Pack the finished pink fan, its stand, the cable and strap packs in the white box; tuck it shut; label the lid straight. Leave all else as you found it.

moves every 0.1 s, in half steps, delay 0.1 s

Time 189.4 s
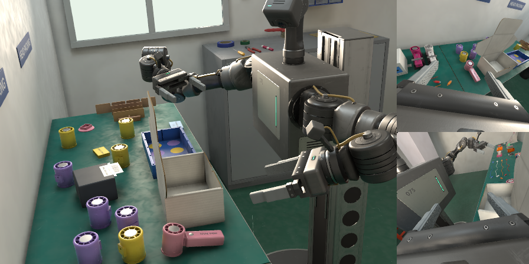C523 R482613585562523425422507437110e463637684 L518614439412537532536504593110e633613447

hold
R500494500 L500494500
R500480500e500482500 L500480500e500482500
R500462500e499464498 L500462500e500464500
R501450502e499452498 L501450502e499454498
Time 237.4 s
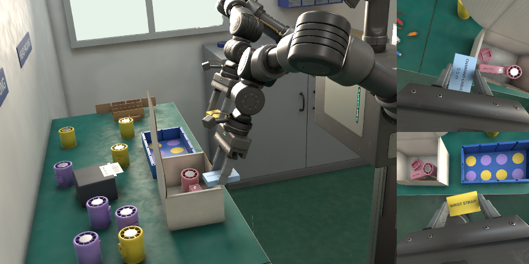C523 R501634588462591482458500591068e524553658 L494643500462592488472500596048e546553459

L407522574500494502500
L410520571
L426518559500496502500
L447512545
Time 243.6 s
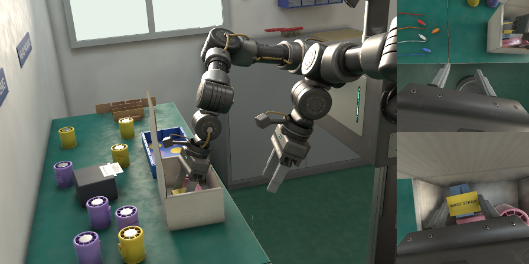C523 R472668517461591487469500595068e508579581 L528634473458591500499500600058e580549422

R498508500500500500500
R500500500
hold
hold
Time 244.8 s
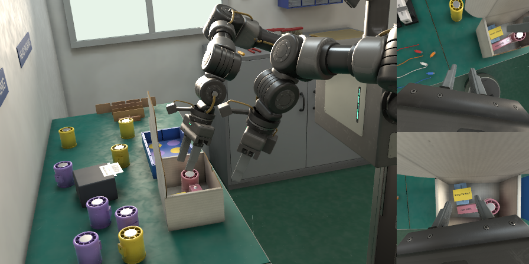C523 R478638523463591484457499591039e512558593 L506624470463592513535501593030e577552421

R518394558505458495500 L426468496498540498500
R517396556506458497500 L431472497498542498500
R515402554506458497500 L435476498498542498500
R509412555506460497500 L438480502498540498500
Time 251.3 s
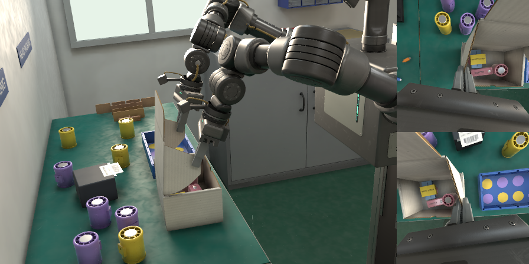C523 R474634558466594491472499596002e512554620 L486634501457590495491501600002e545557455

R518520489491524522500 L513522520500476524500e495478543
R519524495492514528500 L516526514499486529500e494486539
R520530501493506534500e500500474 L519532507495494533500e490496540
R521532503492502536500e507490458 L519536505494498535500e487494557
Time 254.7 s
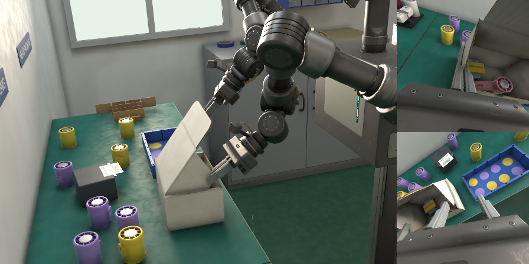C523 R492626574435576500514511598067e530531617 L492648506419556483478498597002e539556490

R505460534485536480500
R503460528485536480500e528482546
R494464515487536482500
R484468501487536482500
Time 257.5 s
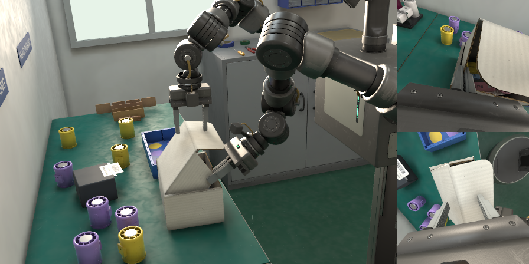C523 R483628537496600499598504519067e518550591 L492648506418555483478497598002e538557491

R473544496499500506495
R475530498497500517500
R482516499494500527495
R482514499494500535500
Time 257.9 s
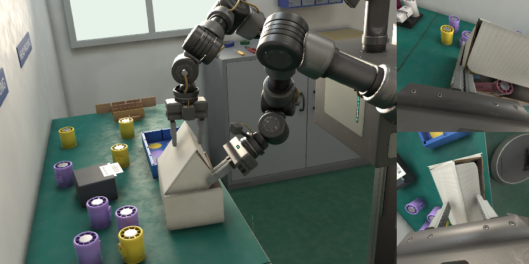C523 R479635536493600499598507519063e516553591 L492648506418555483478497598002e538557490

R479512497492498536495
R481506497493498534500
R486502498494500527495 L500500500500500500520
hold
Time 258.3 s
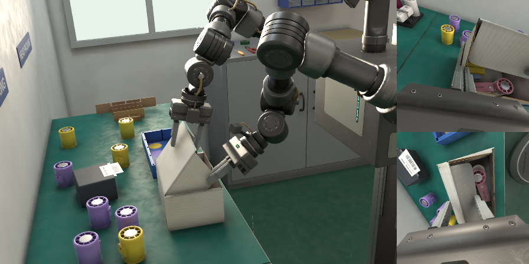C523 R476636536471596494594529518054e515552596 L492648506419556483477497597002e539556489

R494502499499500506495
hold
R496502501500500500495
hold
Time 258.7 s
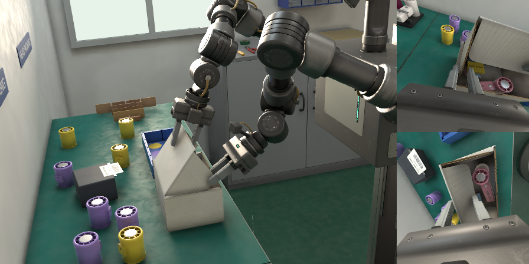C523 R475636535465593493592536517044e515551596 L493648506419556483477497597022e539556490

R500504502500500500495 L508492501500502498500e509484503
R502506502500500502500 L524476500497506496500e527458514
R505512503499500506500e504496499 L540460496493514493500e539436494
R509516505498500512500e502496500 L545448489486522488500
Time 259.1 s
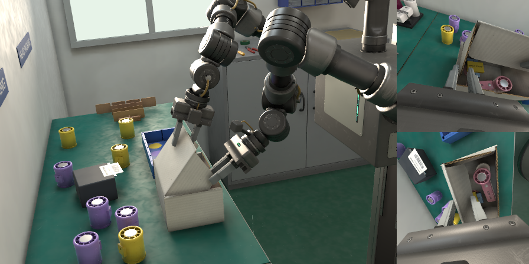C523 R475636535463593493591538517036e515551597 L495645506419557484480499598022e543549490

R511520504499500518500 L535444478483530484500
R513522504497500521500 L521450470483534483500
R515526504496500525500 L510456464483534483500
R515530504494500527500 L506458465483534483500
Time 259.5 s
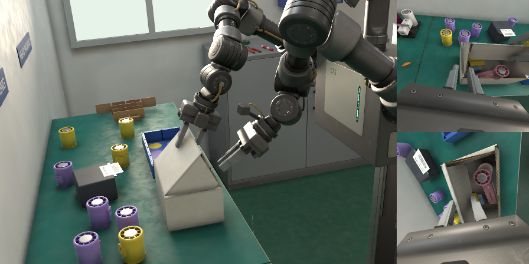C523 R478639536451586491585550516036e515551596 L502635501423564493501511599022e553541466

R515530504494500527503 L507456466483536483500
R513530504496500527500 L509456466483536483500
R509528503498500523500 L507462468483532484500
R507522503497500519497 L506470475488526488500
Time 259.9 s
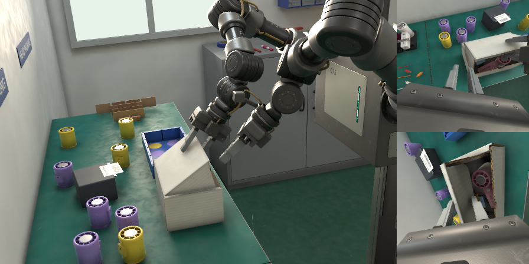C523 R480644537436576488575565514040e516552591 L503627495430571502522520595022e562541446

R503516504498500512500 L504480485492516491500
L501492494495508497500
R500504502500500502496
hold
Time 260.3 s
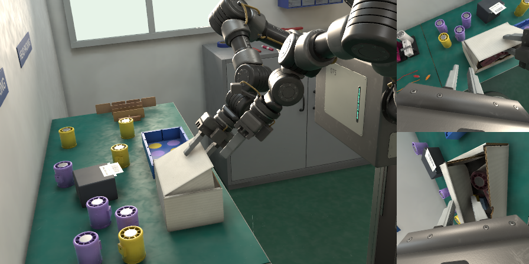C523 R481647537429569486568572513038e516555586 L504623492435575506536524590022e569542437

hold
L500500500
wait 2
R500504500502498489510
R502506500505496481521
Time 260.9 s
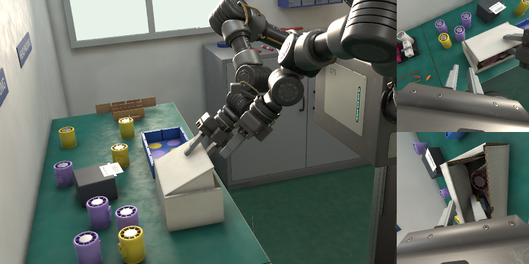C523 R481647537429569486568572513036e516555586 L504623492434575505536524590022e569542437

R506508501506496473500
R509506503507498468515e494494535
R511504504508500464500
R513504504508500460500
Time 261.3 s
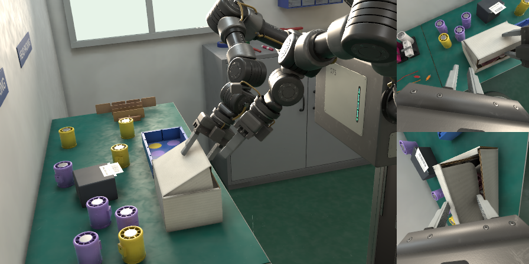C523 R483648537443581488579558517065e514554593 L504623492434575505536524590022e569542437

R515506504509500458500
R515512504509500458505
R515516504508500460500
R513518504506500465503
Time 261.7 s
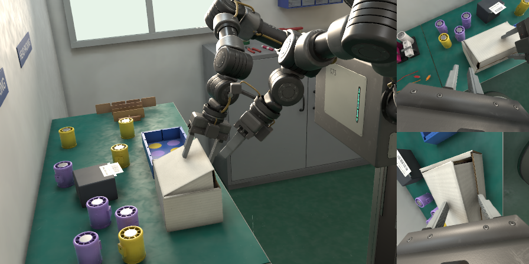C523 R486649537467594493592534520070e512556597 L504623492434575505536524590022e569542437

R511522504507500468500
R509524503506500473500
R507524503505500479500
R504522501504500485500
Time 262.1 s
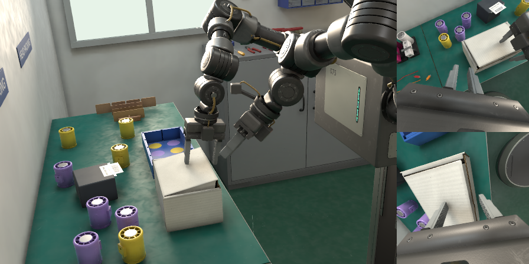C523 R488652538487599497597514520073e510560596 L504623492434575505536524590022e569542437

R502520502503500491500
R500516502503500493500
R500510502
hold
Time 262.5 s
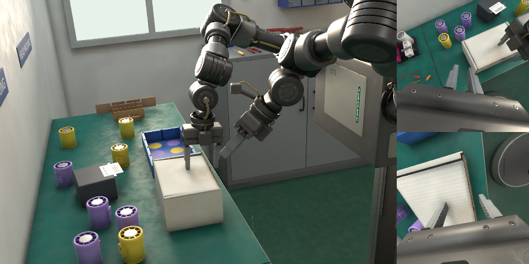C523 R488655538492600498598508521073e509562595 L504623492434575505536524590022e569542437

hold
R500484502e508484499 L509506490503494495500e508494499
R497460505500500498461e513470506 L523512480507488491500
R480438513493496507500e513458532 L541518467510480486500
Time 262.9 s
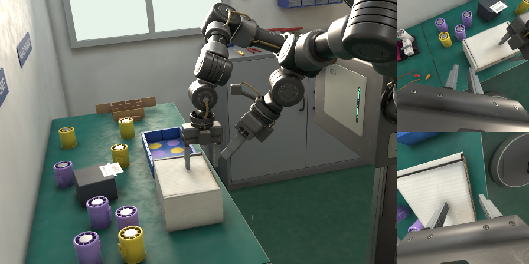C523 R488652538493600498598508521069e511560595 L506624490436577505533522592022e570541437

R462438526486492516500 L556524458511474482500
R444460540481488523500 L560528456513470480500
R431484548478486528500 L562530456515468477500
R423496551477486532500 L559530454515470477500
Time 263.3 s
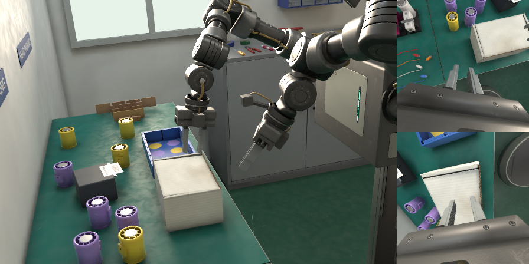C523 R478643545479597486594524526034e511555610 L517629481446584501517510598022e575542431

R425498549475484532500 L559528454513470480500
R427496548475484532500 L550524461512476484500
R429498550477486532500e499534606 L536516474508482489500
R427498550477486532500e503540603 L518508487505490493500
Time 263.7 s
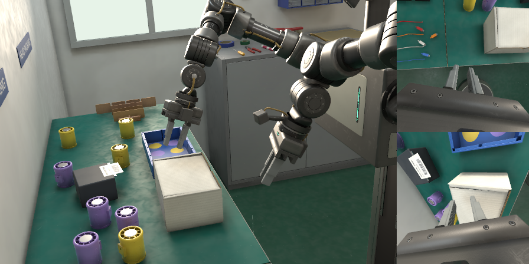C523 R463643554461586468583548529034e509561632 L527634474456590500500500600022e581545424

R429496548475484532500e507548604 L505504495501496496500
R427494548475484532500
R429494550475484530500
R429494550475486530500
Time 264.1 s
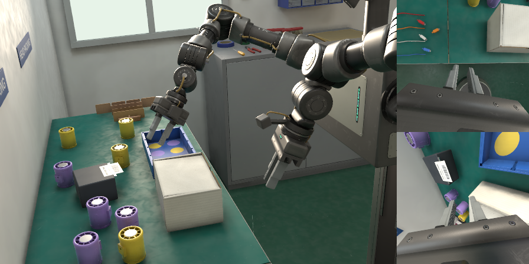C523 R449642564449570450567569528034e511571651 L528634473458591500499500600022e582545424

R431494550475486532500
R431494550475484532500
R435494549477484532500
R446494541480488528500
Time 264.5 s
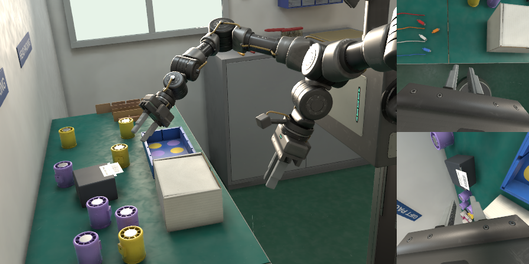C523 R435641574442548434548585521034e514586665 L528634473458591500499500600022e582545424

R462494530485492521500e505536517
R478496516492496511500 L502500500
R493496505497498505500
hold
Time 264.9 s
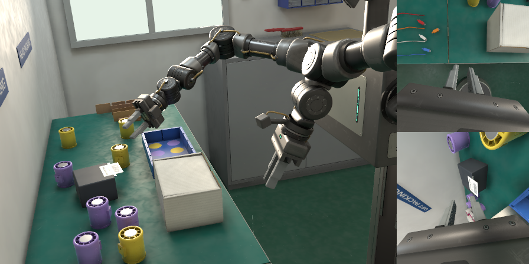C523 R430640578441538429539591517034e515591667 L528634473458591500499500600022e582545424

hold
hold
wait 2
R499502496
hold
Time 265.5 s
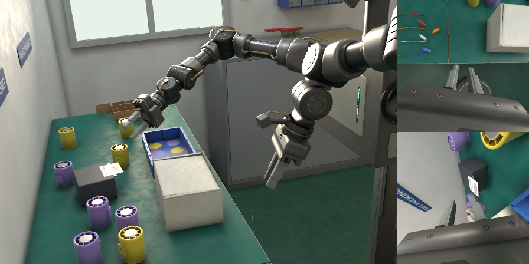C523 R430640578441538429539591517034e515591667 L528634473458591500499500600022e582545424

hold
hold
hold
R495518493
R485542482
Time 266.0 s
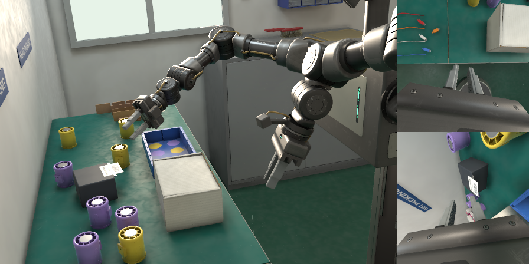C523 R430641577441538429539591517034e514591667 L528634473458591500499500600022e582545424

R475570470
R467582461
R465572457
R467550459
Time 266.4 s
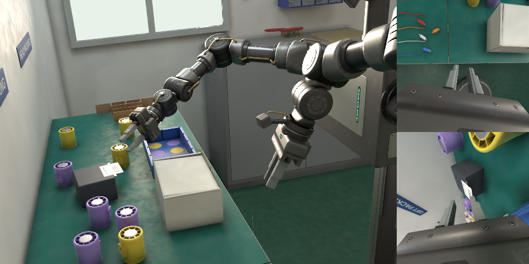C523 R426652572441538429539591517034e510598660 L528634473458591500499500600022e582545424

R470528462
R474518468e480516453
R482510479
R492506491
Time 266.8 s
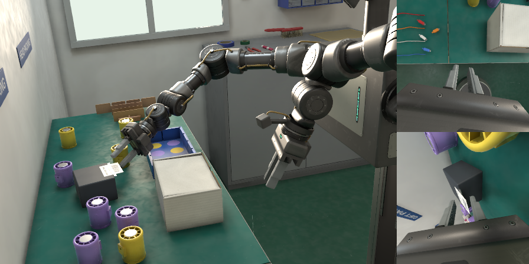C523 R419660565441538429539591517034e505605650 L528634473458591500499500600022e582545424

hold
hold
R500498500500500500466
hold
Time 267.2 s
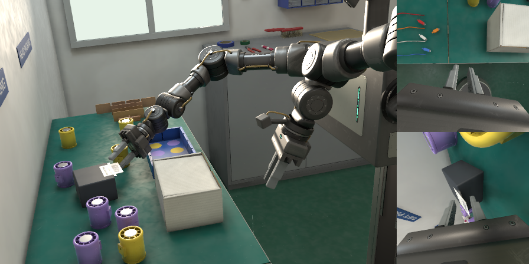C523 R419660563441538429539591517034e504605648 L528634473458591500499500600022e581545424

hold
hold
hold
hold
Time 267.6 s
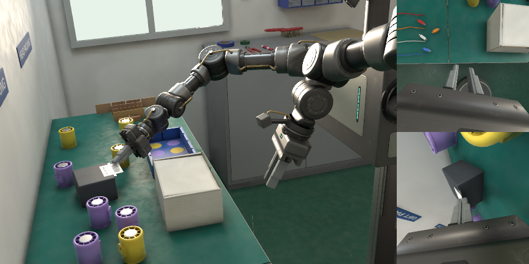C523 R419660563441538429539591517000e504605648 L528634473458591500499500600022e581545424

R498500500507500503500
R498496500515500508500
R498492498524502510500
R498488498531502513500
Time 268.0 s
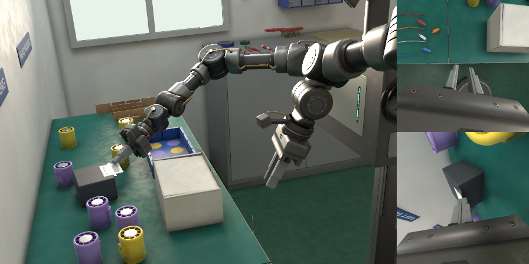C523 R419660563440541432536590523000e504602647 L528634473458591500499500600022e581545424

R498480498528500512500e499466492
R498468498520500509500e499472496
R500454498505500505500
R504440501490500502500
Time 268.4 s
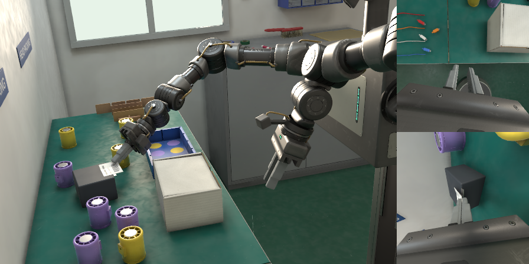C523 R418658563438550440532587539000e503596645 L527635473458591500499500600022e582545424

R515432508479502497500
R522450511474500490500
R518462509478500491500
R509480507487500494500
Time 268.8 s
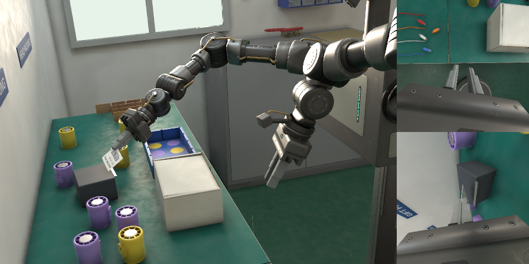C523 R421647564438544435534590529000e506594651 L528634473458591500499500600022e581545424

hold
hold
hold
hold
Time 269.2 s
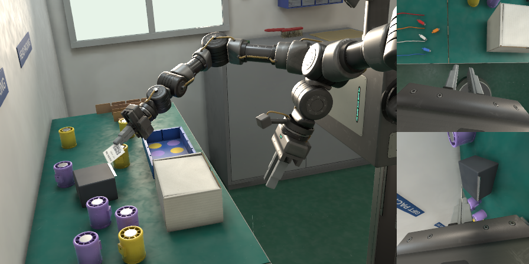C523 R422644565439542432536590523000e507594654 L528634473458591500499500600022e581545424

hold
R500502500
R500502502
hold
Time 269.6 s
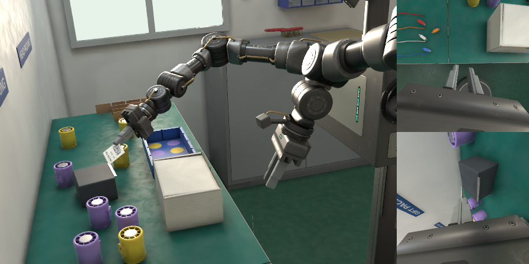C523 R422645565439542432536590523000e507594654 L528634473458591500499500600022e581545424

hold
R517496491 L484500511502502500478e491496509
R537494480500504500500 L463500522504502497500
R563490465498506498500 L437500539508504497500
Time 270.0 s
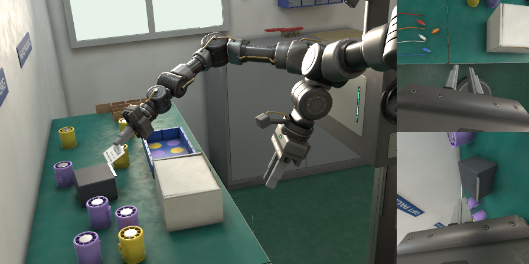C523 R424644564439542432536590523000e507594655 L526634474458591501499499600021e579544426

R582488456497508496500e505482507 L417500552512506496500
R593486450497508496500e505476503 L404502558513506496500
R597486450497508496500e498476490 L402502558511506494500
R599486447495510497500e495478483 L402500560512506496500
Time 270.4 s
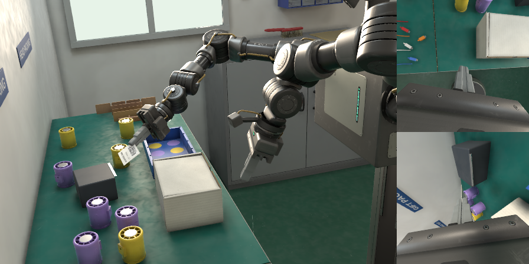C523 R440642556436542435539590520000e508590655 L509635484461592508502492600000e567548433

R597486450495510495500 L403500562513506496500
R599486447497508494500 L402500560513506496500
R597486448497508496500 L402500558513506496500
R597486448497508496500e483462430 L402500558512506496500
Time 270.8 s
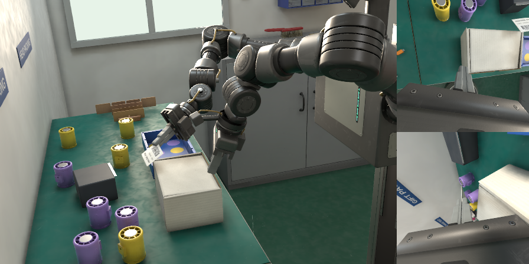C523 R457640547434542438543589515000e507586651 L493635495465592516505485599000e558551440

R591486451497508496500e486444415 L408500557512504496500
R574488460497508496500 L425500547510504498500
R554492471 L447500533508504499500
R530496485 L470500517
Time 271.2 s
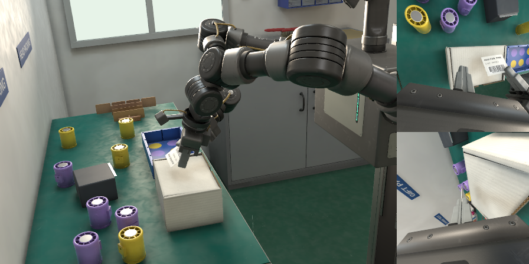C523 R476637537431542441545589510000e504575633 L474635506469592525509476597000e545558454

hold
hold
R500500500
hold
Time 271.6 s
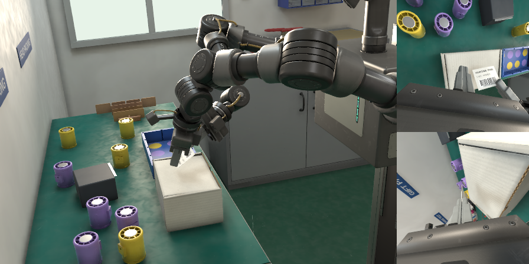C523 R478637536431542442546588510000e504574631 L471635508469591526509475596000e544558455

hold
hold
hold
R500498500
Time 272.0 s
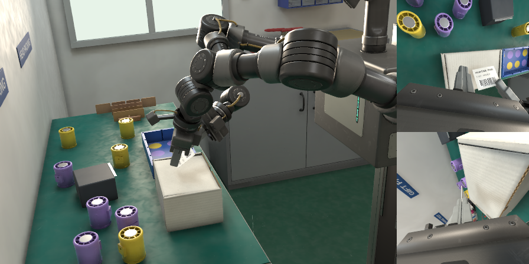C523 R478637536431543442546588510000e504574630 L471635508469591526509475596000e544558455

hold
hold
hold
hold
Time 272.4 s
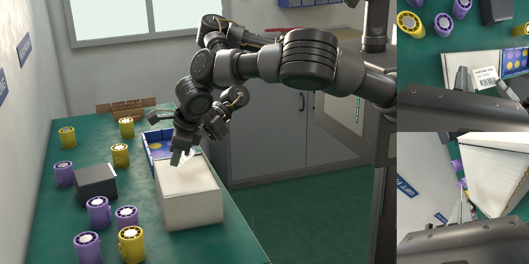C523 R478636536431543442546588510000e504574630 L471635508469591526509475596000e544558455

R502518502500502500500 L500510514
R502538502 L501522528
R503556504500502500500 L499540547e479516530
R499560504 L497552559
R501554504e490562514 L498554561
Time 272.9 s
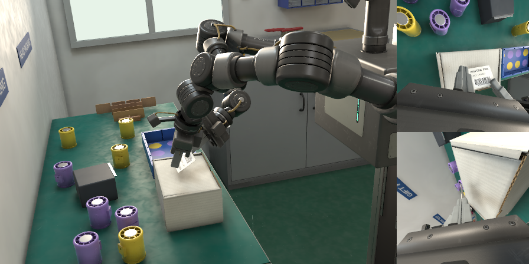C523 R479644536430543442546588510000e501584631 L471640514469591526509475596000e541561460

R500542502 L501552555
R502522500500500500500 L502540534
L500532514
L500524502
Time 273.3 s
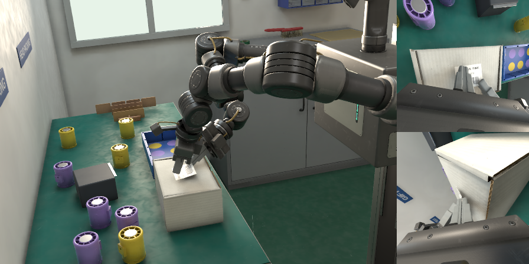C523 R479651536430543443546588510000e501590633 L471650523469591526509475596000e537567465

L500522500
hold
L500508500
R500502500
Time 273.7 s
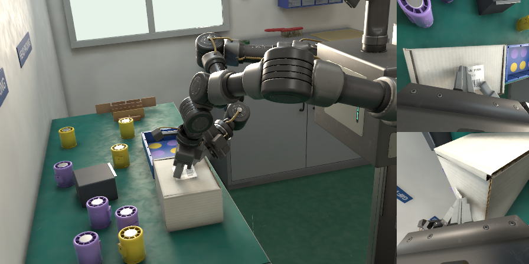C523 R479651536430543443546588510000e501590633 L471652523469591526509475596000e536568465

hold
hold
R498498500500500500513
hold
